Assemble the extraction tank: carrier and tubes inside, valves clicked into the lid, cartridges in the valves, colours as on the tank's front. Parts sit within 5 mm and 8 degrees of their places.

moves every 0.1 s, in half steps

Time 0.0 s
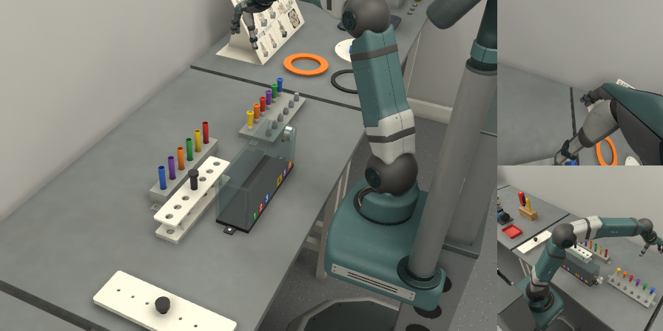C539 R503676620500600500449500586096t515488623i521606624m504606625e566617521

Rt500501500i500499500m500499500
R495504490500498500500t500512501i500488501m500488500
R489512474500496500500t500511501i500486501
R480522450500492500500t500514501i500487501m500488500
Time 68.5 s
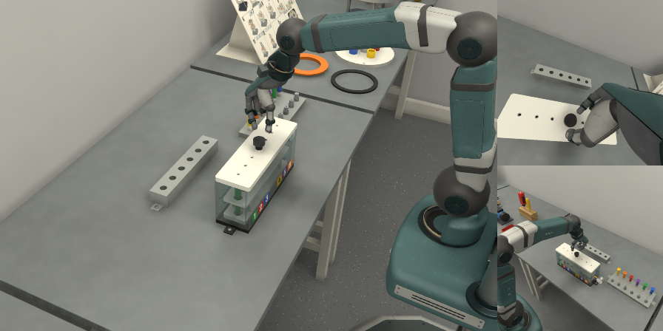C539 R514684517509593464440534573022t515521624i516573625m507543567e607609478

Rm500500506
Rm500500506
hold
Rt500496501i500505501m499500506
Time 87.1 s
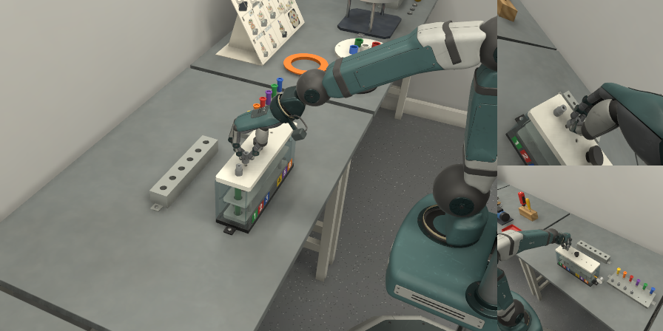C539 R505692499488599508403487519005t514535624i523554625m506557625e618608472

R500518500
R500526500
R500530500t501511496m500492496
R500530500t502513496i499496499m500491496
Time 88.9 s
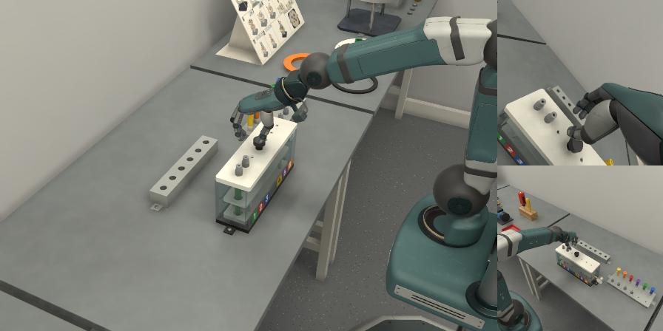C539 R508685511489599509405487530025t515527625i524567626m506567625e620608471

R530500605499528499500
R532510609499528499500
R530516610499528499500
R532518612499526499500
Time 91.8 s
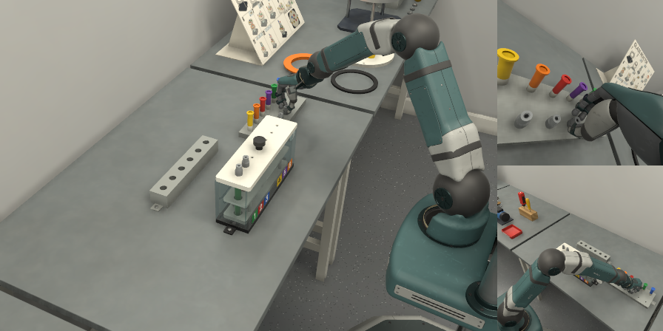C539 R535726606496600506449493586016t515531625i524562626m506563625e593626517

Rt500504500i500494500m500495500
Rt500504500i500495500m500495500
Rt500501500i500493499m500495500
Rt500503499i499497499m500499499
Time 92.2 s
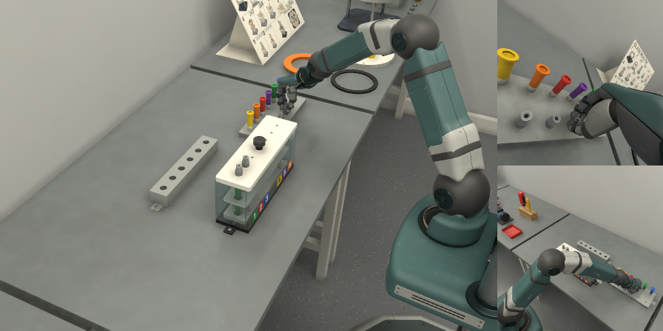C539 R535726606496600506449493586007t515534625i524555626m506558626e593626517

Rt501510497i499496498m500497498
Rt502517495i498495498m500495497
R500496500t502517494i498494497m500493497
R501478499i498492497m499492496
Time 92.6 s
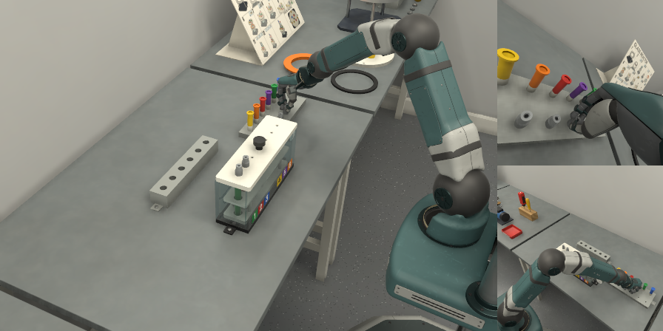C539 R535726606496600506449493586004t515537624i524555626m506558625e593626517

R500454494i498491497
R495428479500498500500t501514495
R489414461500494500500
R484416440500490500500
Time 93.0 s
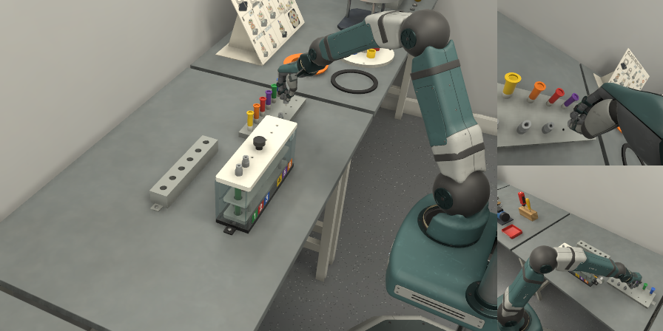C539 R534712602496600506447492585003t516538624i524554626m505557625e596621510

R479426425499488499500
R475436414499488499500
R472444408500486500500
R472452402500484500500
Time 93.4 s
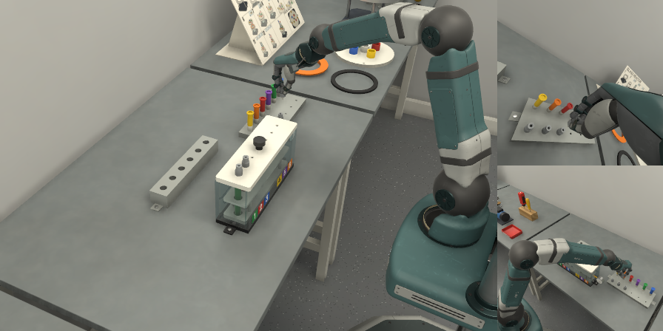C539 R530698585496600506440492579003t516538624i524554626m505557625e602613496

R470458398499482499500
R469464397499482499500
R467466396499480501500
R469468394499480501500
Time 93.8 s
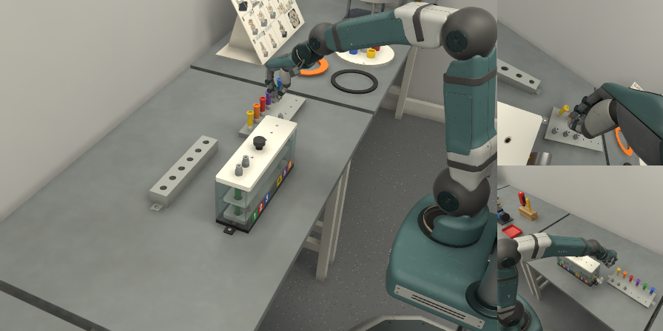C539 R524690564495600506429492570003t516538624i524554626m505557625e608609484

R467468393499480499500
R467468393499478499500
R467468393499478499500
R468470391499476499500
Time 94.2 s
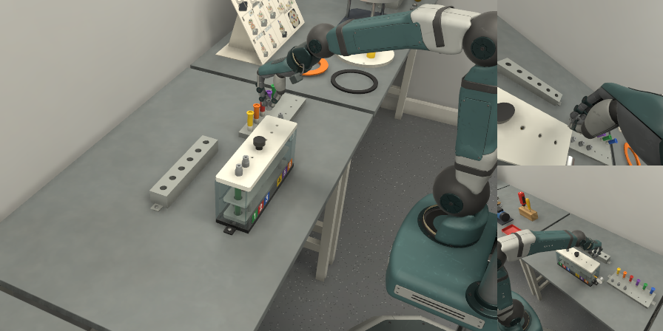C539 R518683542495600505419493559003t516538624i524554626m505557625e615608475

R467472390499476501500
R466482389499474501500
R467494390500474500500
R469518400499476499500
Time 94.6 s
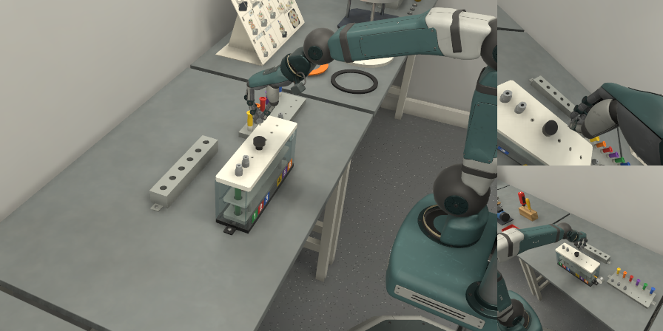C539 R512679520494600504410492543003t516538624i524554626m505557625e620607471

R474540415497480500500
R483552444499488501500
R490550472499494501500t500514495i497491496m501493497
R495530488
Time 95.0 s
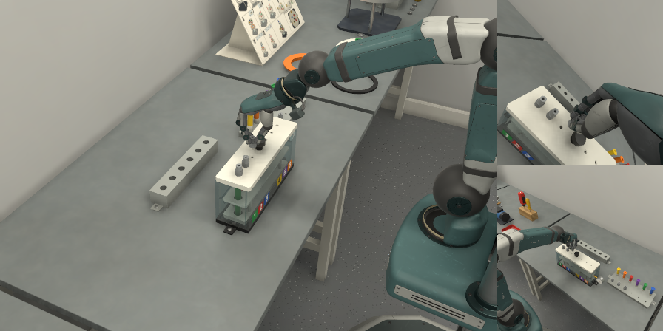C539 R509688509493600503406493534003t515538624i524554626m506557625e618608472

hold
hold
R500500500
hold
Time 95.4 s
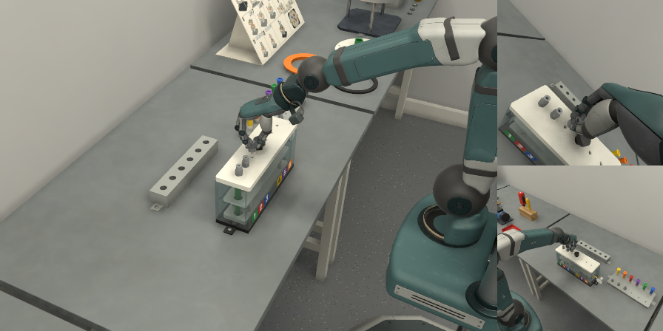C539 R508690508493600503406493534004t514537624i523554625m507557625e618608472

hold
R501506499503498503500
R503510497504494504500
R503512497
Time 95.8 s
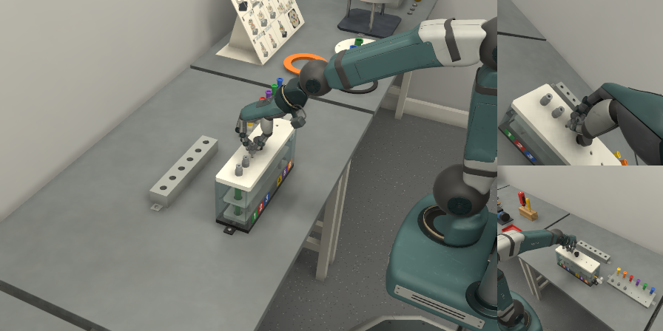C539 R509691508491600505406490531004t514537624i523554625m507557625e618608472

R501514499501498501500
R500520500
R501526499
R501532499
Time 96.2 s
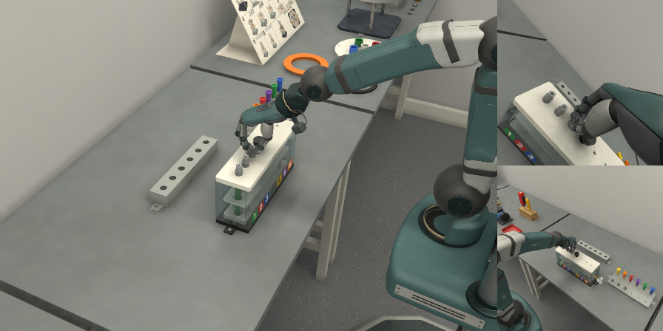C539 R509693508490599506406489531003t514537624i523553625m507557624e617607472

R501534499
R500528500
hold
hold
R500510500t501508498i499496499m500497500
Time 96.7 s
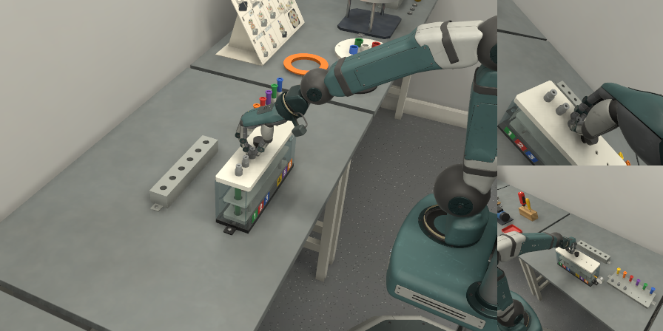C539 R509695508490599506406488531004t514537624i523553625m507557624e617607473

R500498500t500499500i500499500m500499500
R500494500t500498500i500502500m500502500
R500492500t500496500i500504500m500504500
R502472507500502500500t500492500i501512500m500510500
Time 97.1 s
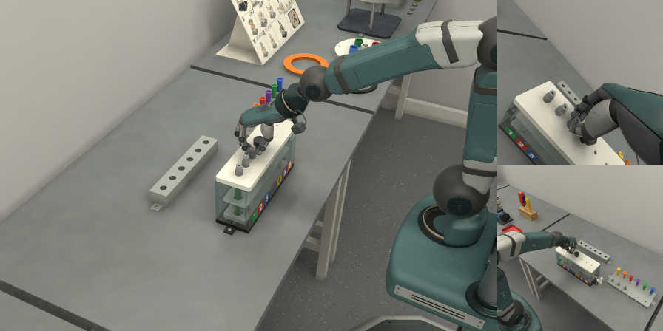C539 R509693508491599505405490531011t514533624i524557626m507561624e617608472

R505454518500504500500t501492500i500514499m500511500
R514450547500512500500t501495500i500509500m500505501
R518458578499520499500i500503500m500500501
R524482599499526499500
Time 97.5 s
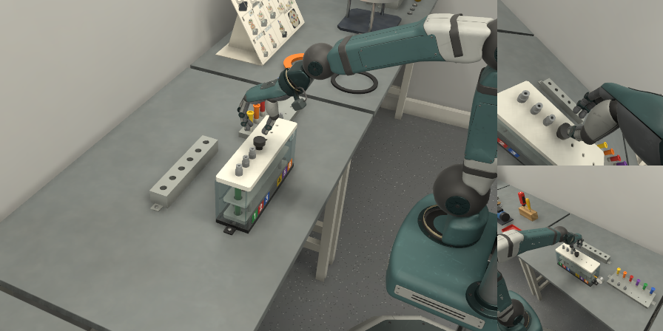C539 R512684519492600505409491541026t515527624i524568625m507567625e620608472

R526506609500526500500i500499500
R527520610500526500500
R529528612499526499500
R529532615500524500500
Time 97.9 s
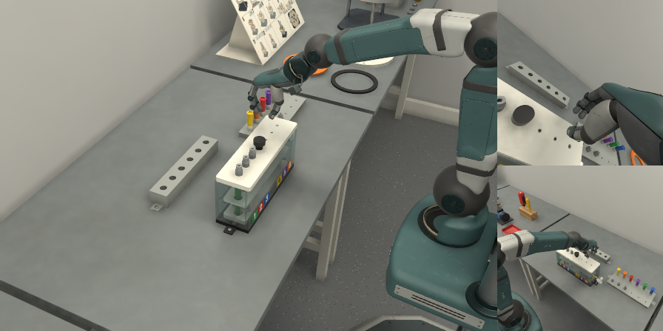C539 R517688541494600505419492558025t515527624i524567625m507567625e614608476

R530534613500524500500
R529534612500522500500
R529536612500522500500
R530538610500520500500
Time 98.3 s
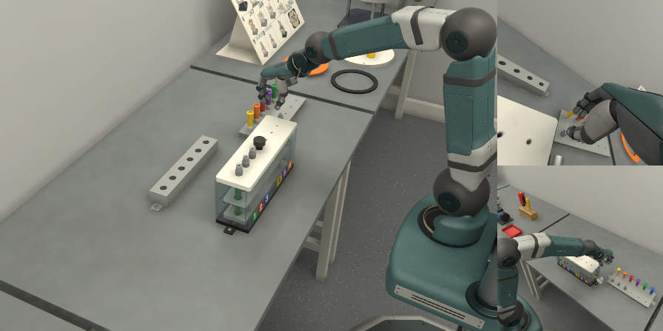C539 R522695564495600506429492570025t515527624i524567625m507567625e606610485

R530542607500520500500
R529550606500518500500
R527558602500516500500
R525568592500514500500
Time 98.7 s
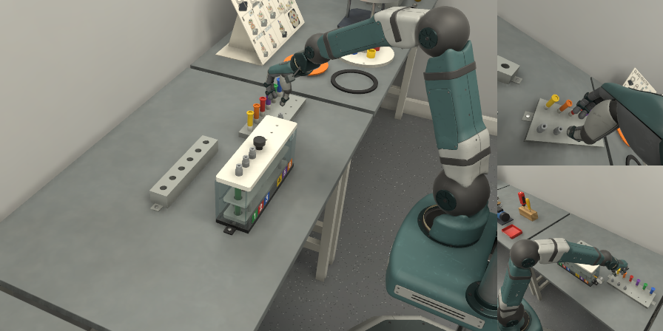C539 R527706585496600505439493579025t515527624i524567625m507567625e599614498

R524576581500512500500
R519580560500510500500
R513576539
R507562519
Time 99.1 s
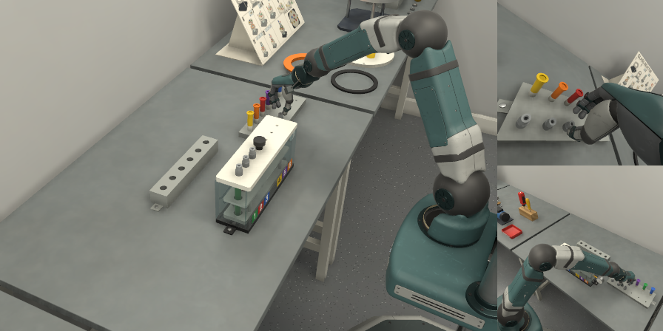C539 R530722596497600505443494582025t515527624i524567625m507567625e594621510

R503544508
R503522503501500501500
R501506501
hold
hold
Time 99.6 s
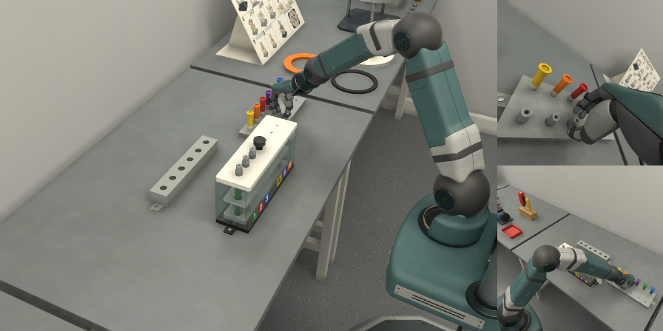C539 R531726596496600506444493582025t515527624i524567625m507567625e592624513

Rt500505500i500495500m500495500
hold
Rt500505500i500495500m500495500
Rt500504500i500495500m500495500
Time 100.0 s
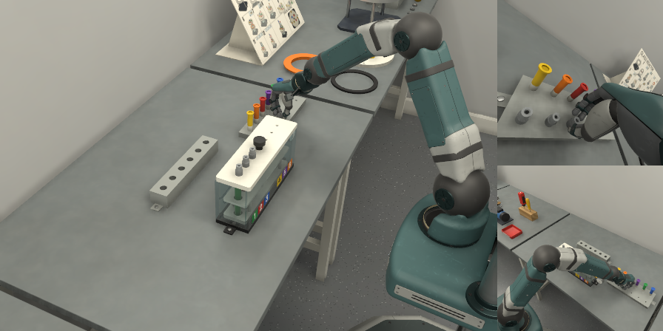C539 R531726596496600506444493582015t515532624i524562625m507562625e592624513

Rt500504500i500495500m500495500
Rt500504500i500495500m500495500
Rt500504500i500494500m500495500
Rt500499500i500494500m500499500
